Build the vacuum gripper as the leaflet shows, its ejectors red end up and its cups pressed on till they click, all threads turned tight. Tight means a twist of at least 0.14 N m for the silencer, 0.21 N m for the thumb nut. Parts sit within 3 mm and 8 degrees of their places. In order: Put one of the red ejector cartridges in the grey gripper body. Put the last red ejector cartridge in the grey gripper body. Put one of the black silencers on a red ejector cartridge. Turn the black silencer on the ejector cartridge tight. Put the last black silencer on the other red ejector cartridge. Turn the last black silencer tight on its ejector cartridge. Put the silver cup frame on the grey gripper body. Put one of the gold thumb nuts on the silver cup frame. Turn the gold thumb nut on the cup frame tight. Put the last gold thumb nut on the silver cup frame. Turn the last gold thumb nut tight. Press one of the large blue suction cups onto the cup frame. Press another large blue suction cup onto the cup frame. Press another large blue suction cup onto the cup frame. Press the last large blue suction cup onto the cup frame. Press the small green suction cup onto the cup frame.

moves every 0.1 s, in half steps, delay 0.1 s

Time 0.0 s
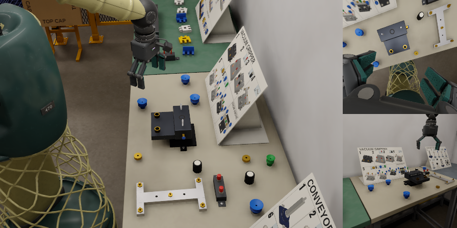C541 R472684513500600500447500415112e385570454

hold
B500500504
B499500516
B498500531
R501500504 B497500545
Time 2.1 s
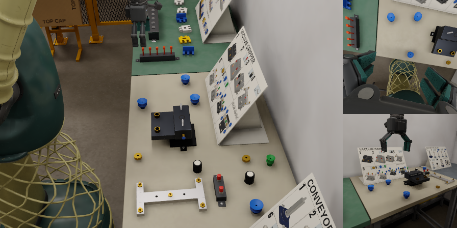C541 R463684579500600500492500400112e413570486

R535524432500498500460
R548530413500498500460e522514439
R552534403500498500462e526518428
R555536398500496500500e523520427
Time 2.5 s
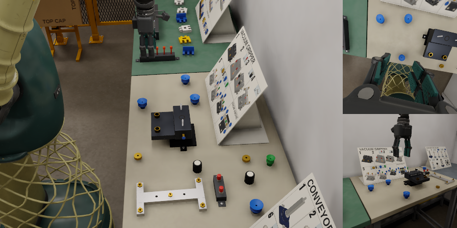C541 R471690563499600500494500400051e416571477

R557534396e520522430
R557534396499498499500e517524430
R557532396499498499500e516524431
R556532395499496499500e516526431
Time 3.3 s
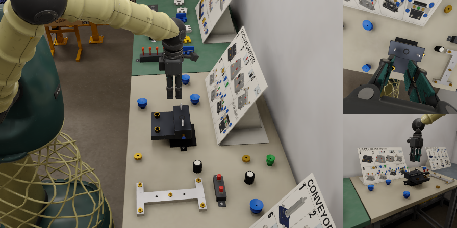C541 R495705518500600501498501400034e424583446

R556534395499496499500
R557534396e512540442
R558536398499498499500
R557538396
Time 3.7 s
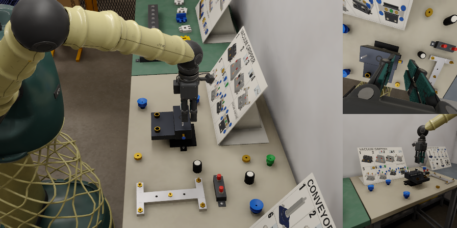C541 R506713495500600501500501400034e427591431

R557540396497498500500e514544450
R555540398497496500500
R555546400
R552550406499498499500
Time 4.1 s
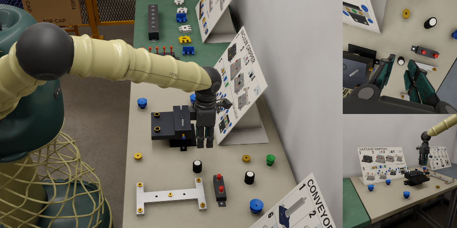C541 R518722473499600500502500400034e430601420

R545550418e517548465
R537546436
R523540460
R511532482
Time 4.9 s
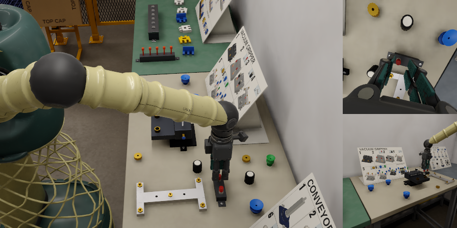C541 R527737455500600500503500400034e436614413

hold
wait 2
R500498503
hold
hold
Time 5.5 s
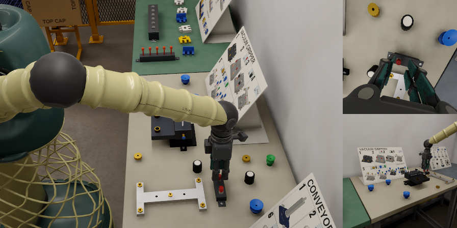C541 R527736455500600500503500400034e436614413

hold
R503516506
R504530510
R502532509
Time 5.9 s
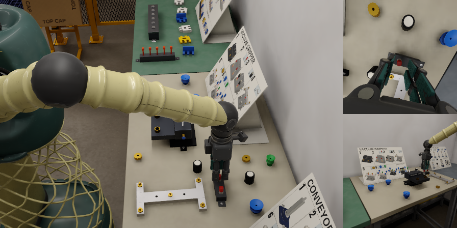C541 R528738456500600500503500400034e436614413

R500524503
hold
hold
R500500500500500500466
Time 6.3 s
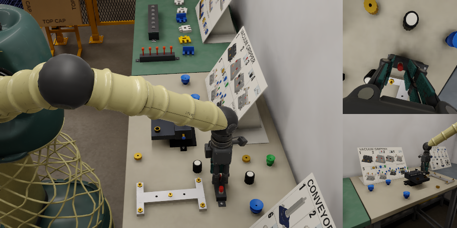C541 R528743456500600500503500400034e439616415

hold
hold
hold
hold
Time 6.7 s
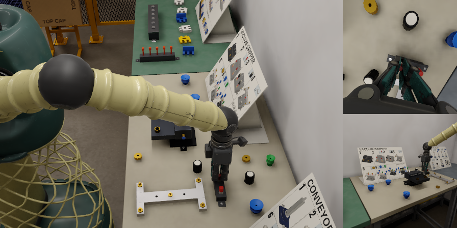C541 R528743456500600500503500400008e439616414

hold
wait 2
R499472501e488496490
R496446504e478482488
R479428519
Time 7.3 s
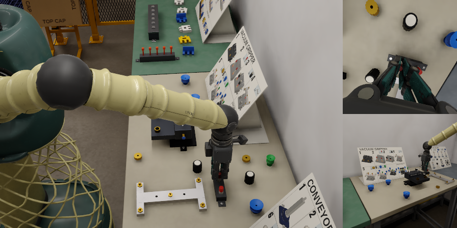C541 R528739456500600500503500400008e438616414

R459428541
R438436562
R422446574e460446515
R412452581501498501500
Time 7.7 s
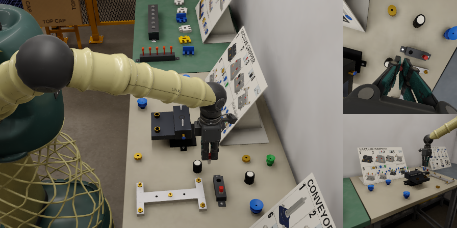C541 R518725466500600500503500400008e430605415

R410458582
R410464585
R410470588e470454533
R407478588e474458534
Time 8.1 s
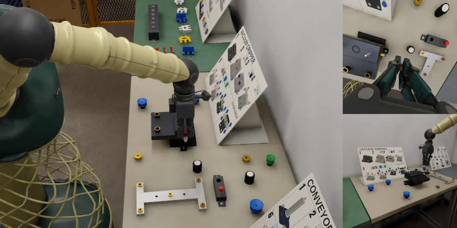C541 R499716484500600500504500400007e421593421

R407490582e481462539
R417506576e491472541
R432522562
R457530539
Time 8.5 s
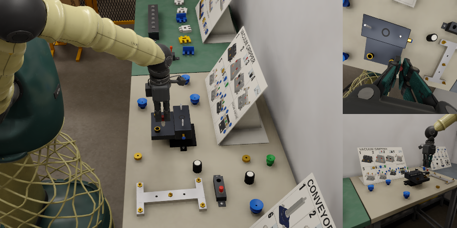C541 R481715501500600500504500400007e417584430

R478530520
R491522508
R497512503
hold
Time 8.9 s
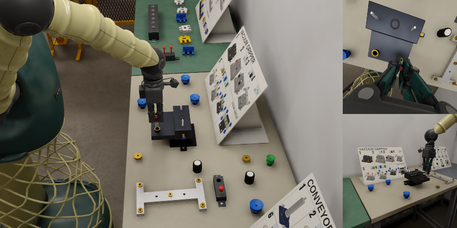C541 R476721505500600500504500400007e419583435

hold
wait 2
R500500500
R501504501
R503508500
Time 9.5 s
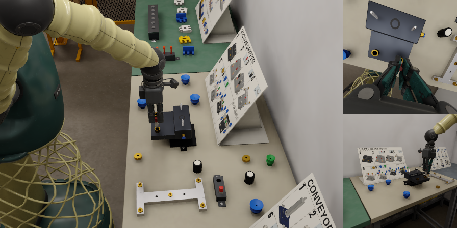C541 R476721505500600500504500400007e419583435

R503510500
R500510500
R499510501
R499510501
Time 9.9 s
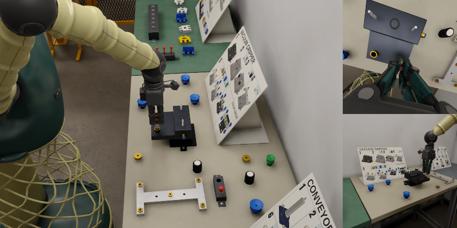C541 R477723505500600500504500400007e421584436

R500510500
R500510500e510506499
R500510500e510506499
R500510500e507504502
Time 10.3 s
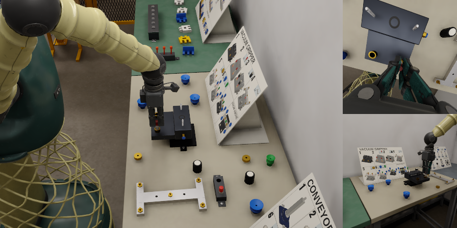C541 R477725505500600500504500400007e422585437

R499510501e504504504
R499510501
R500510500
R500510500
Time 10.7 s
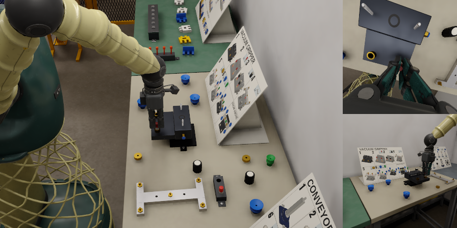C541 R476728505500600500504500400007e424586437

R500510500
R500510500
R500510500
R500510500
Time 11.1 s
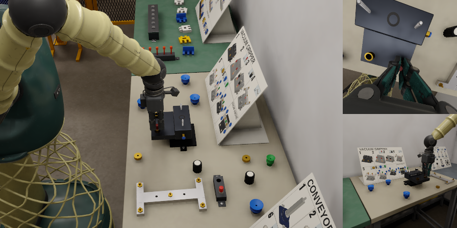C541 R477730505500600500504500400007e425586438

R500500500
hold
hold
hold
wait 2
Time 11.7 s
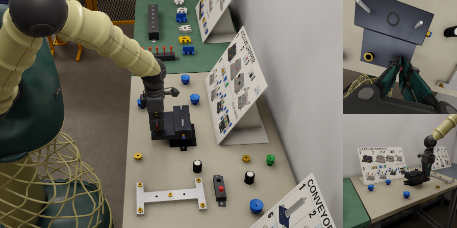C541 R477730505500600500504500400007e425586438

R500500500500500500518
hold
R499500501
hold
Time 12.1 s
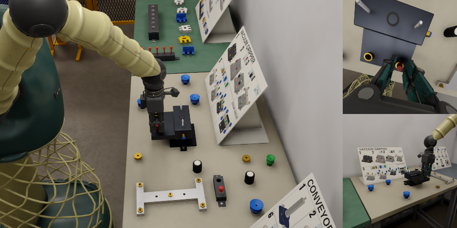C541 R477730505500600501504501400026e425586438

hold
R500486500
R501468499500500500508
R512454486
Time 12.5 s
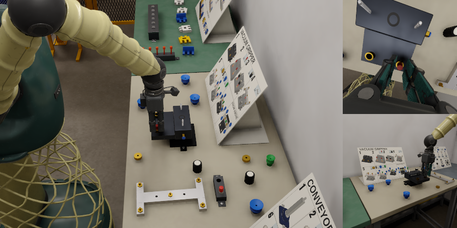C541 R477728505500600500504500400026e425586438

R530448467
R552458441e481514444
R569474421e493528436
R579492411e503538441
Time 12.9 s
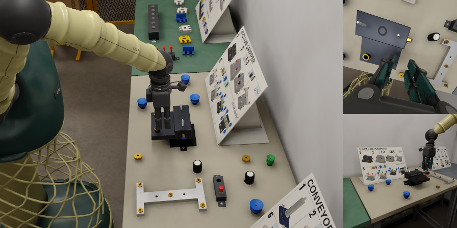C541 R484719496500600501504501400034e419586430

R582504409e511540450
R580512407497500500500e516542455
R580516407e519544461
R580524407e523546466
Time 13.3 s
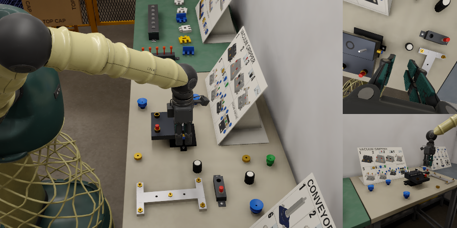C541 R501720476499600501504501400034e420594417

R580528410e524546470
R579532411e528548474
R577536413e528550477
R568540424e530548483
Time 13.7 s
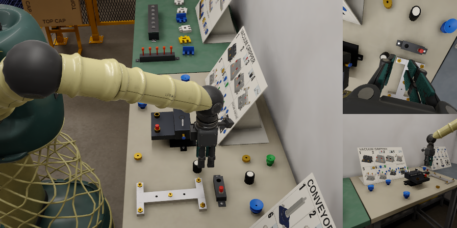C541 R518726456499600501504501400034e426605410

R555542439
R536540462
R516534482
R506522495
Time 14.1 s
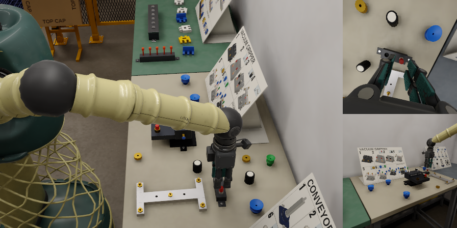C541 R528734444499600500504501400034e432615407

R501512501
R500504503
hold
hold
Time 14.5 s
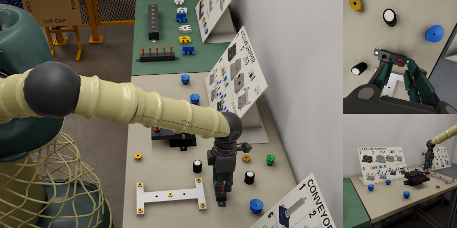C541 R528737444499600500504500400034e433616408

R499516501
R499530501
R500532500e510518496
R500522500
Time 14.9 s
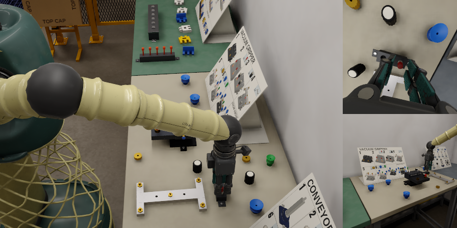C541 R528741444499600500504500400034e434617408

R499512501
hold
hold
R500498500500500500466
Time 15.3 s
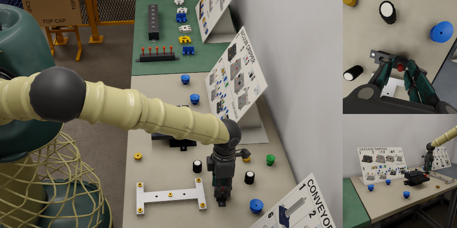C541 R528743444499600500504500400034e435619407

hold
hold
hold
hold
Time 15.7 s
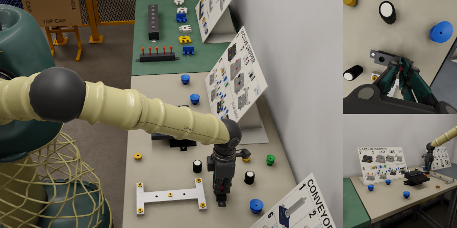C541 R528743443499600500504500400008e435619407

hold
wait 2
R499472501
R497446506
R485430525
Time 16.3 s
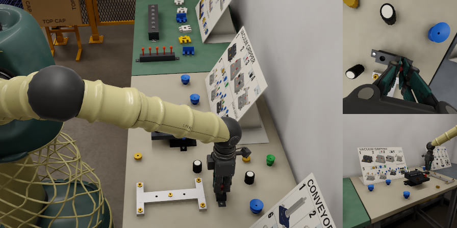C541 R528740443499600500504500400008e435618407

R468434548500500500500e471458507
R451442574e472452517
R439452591e476448527
R435460601e480448535
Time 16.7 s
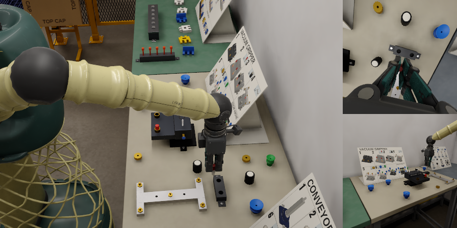C541 R521727455500600500504500400008e429609409

R433464605e483452537
R432468603e484454542
R430470602e487456545
R430474605e488458549
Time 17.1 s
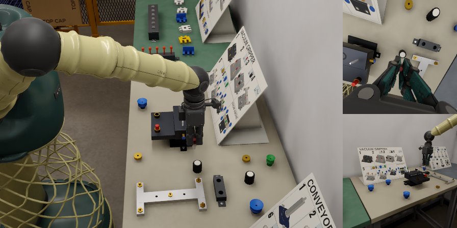C541 R507719477500600499504499400007e424597418

R430476607e491460552
R430482605
R430486605
R429494606e499470564
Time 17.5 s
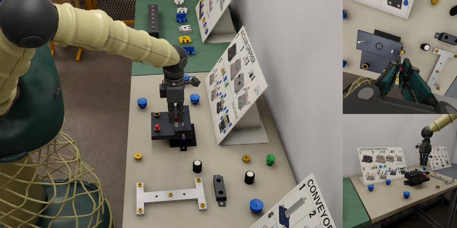C541 R492714500500600499504499400007e422588430

R432502603e503476565
R441516589e510482564
R452526572e515490557
R468532545
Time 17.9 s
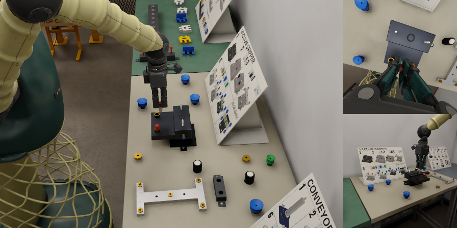C541 R479716520500600499504499400007e422581445

R485530525
R495520510
R499510501
R499504501
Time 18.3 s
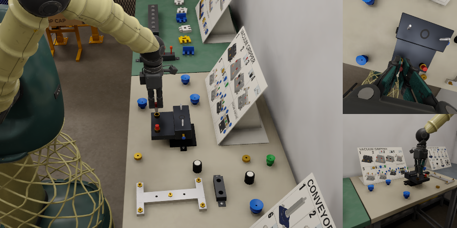C541 R476721525500600500504500400007e425581452

hold
hold
R500500500
hold
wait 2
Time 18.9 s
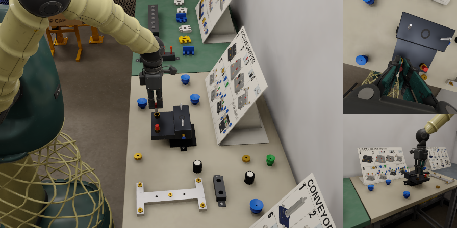C541 R475721525500600500504500400007e426582453

R501504501
R503508500
R503510500
R500510500
R499510501
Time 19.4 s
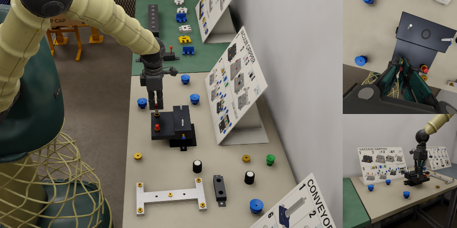C541 R476723525500600500504500400007e426582453

R500512500
R500512500
R500512500
R500510500
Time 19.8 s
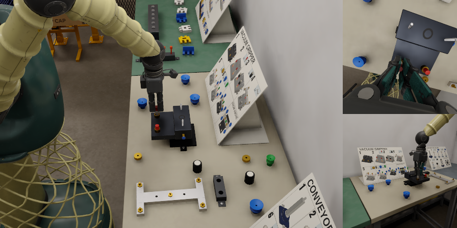C541 R476725525500600500504500400007e428583455

R499510501
R499510501
R500510500
R500510500
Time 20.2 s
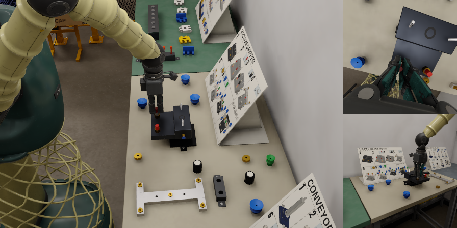C541 R476728525500600500504500400007e429583456

R500512500e511508498
R499512501e511508498
R500510500e507504502
R500506500e503502503
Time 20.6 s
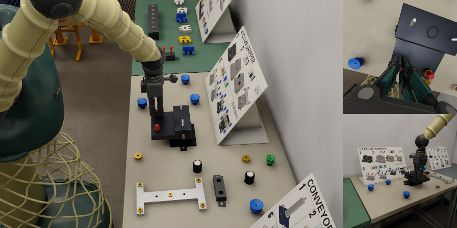C541 R476730525500600500504500400007e431585456

Re500502503
hold
hold
R500500500
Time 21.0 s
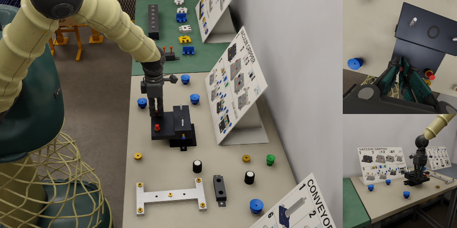C541 R476731525500600500504500400007e431585456

hold
hold
hold
R500500500500500500518
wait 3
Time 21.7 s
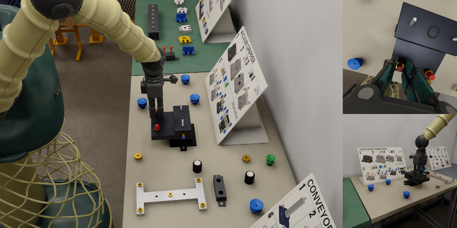C541 R476731524500600500504500400026e431585456

hold
R500486500
R500470500500498500526
R507456490500480500500
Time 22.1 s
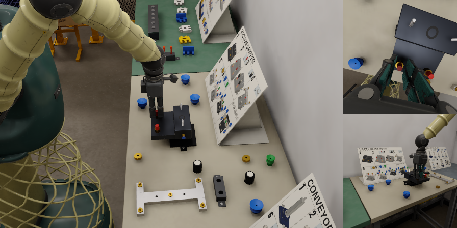C541 R476729524500600500504500400026e430584456

R517450477500458500500
R535456452500434500500e498536394
R550464430500416500500e506558373
R557478418500408500500e507570374
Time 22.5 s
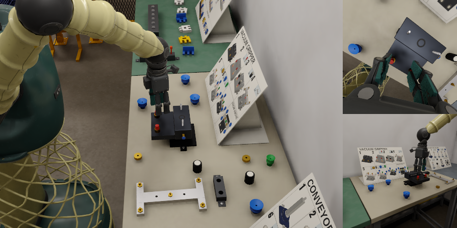C541 R481719517500600500540500408052e427587441

R559492416500408500500e506574388
R557506418499408499500e507576404
R557518418499408499500e508576417
R556530419499408499500e510576428
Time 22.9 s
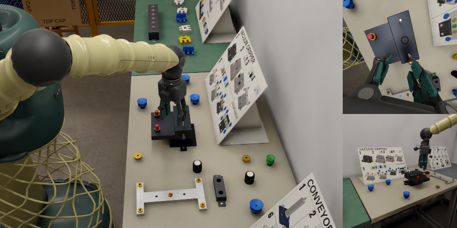C541 R493718499500600501589501455052e428603417

R556540422499410499500e510576437
R551548426499414499500e511572447
R550552430499420499500e510568455
R544552438499434499500e510560466
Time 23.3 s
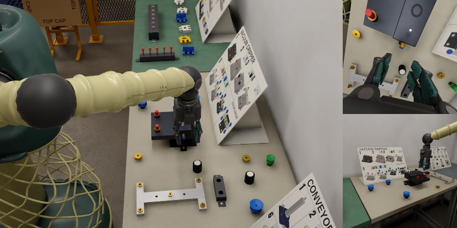C541 R504727483499600501598501519052e430619402

R535552452499450499500e509548478
R524544470499468499500e510534488
R512532486499486499500
R504522496
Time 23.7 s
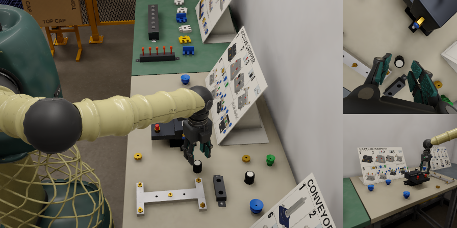C541 R511737473499600500587501550052e433630397

R501512499
R500506500
hold
hold
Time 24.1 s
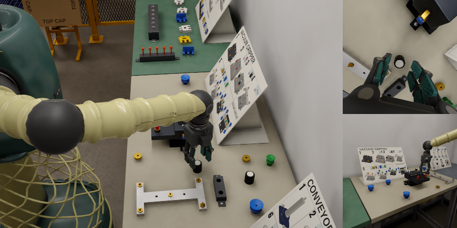C541 R511740473499600500587500550052e433631397

hold
R499520501
R499540499
R499542499
R500528500e508516500
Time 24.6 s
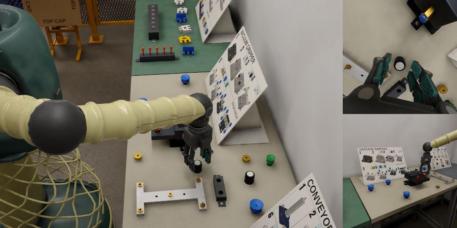C541 R511744473499600500587501550052e435633397

R499514501
hold
hold
R501500501500500500460
